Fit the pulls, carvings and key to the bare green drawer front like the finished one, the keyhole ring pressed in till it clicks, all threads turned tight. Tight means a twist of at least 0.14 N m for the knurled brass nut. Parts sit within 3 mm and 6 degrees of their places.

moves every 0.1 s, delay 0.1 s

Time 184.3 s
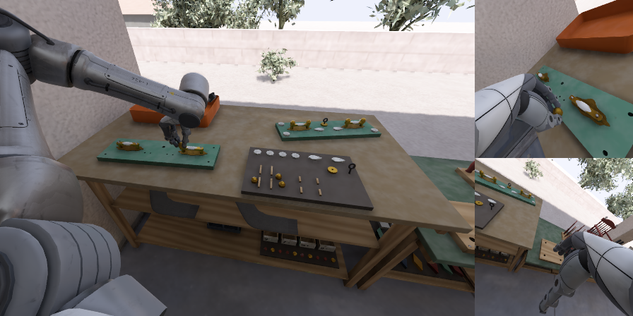C539 R652554270500600500549500587103t509490633i525612635m507613635r489613631e610484166 L442592391501600500593499462012t516464634i526435636m506437635r489454560e395512333 E529539

L446499515501481501500t498486496i498509497
L446498515501481501500t498486496
L446499515500481501500t498486496
L446499516500481501500t498486495
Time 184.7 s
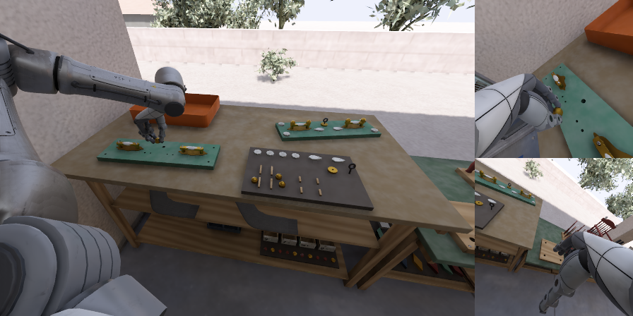C539 R652554270500600500549500587103t509490633i525612635m507613635r489613631e610484166 L419592397501600500599499490012t516464634i526435636m506437635r489454560e389515329 E529539

L446499516501481501500t498486495m500503499e500502501
L446499516501481501500t498486496e503501504
L447499516501482501500t498487496i498510497e506503507
L448502515501482501500t498487496e509505511
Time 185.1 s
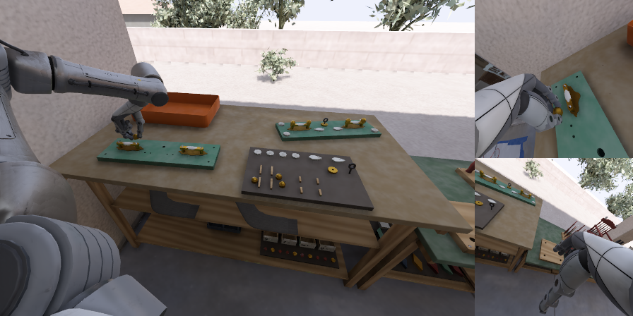C539 R652555270500600500549500587103t509490633i525612635m507613635r489613631e610484166 L395593404501600499598499518012t516464634i526435636m507437635r489454560e389517330 E529539

L453504514501483501500t498487496
L466509511501488501500t498487496
L482513506501494501500t498487496e507511511
L493512502t498486496e503509506
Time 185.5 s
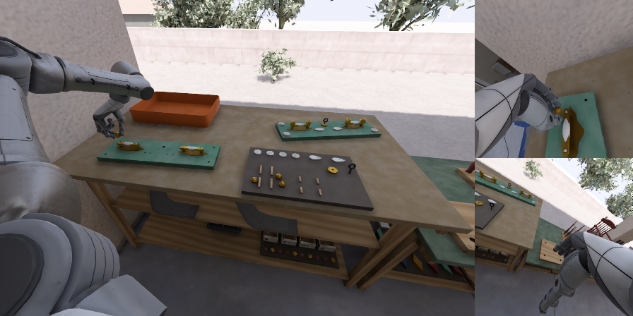C539 R652554270500600500549500587103t509490633i525612635m507613635r489613631e610484166 L378596410501600500592499539012t516464634i526435636m507437635r489454560e393520334 E529539

L498508500t498486496e502506505
L501503499500500501500t498487496e502503502
Lt497487495
L501500499t497487495
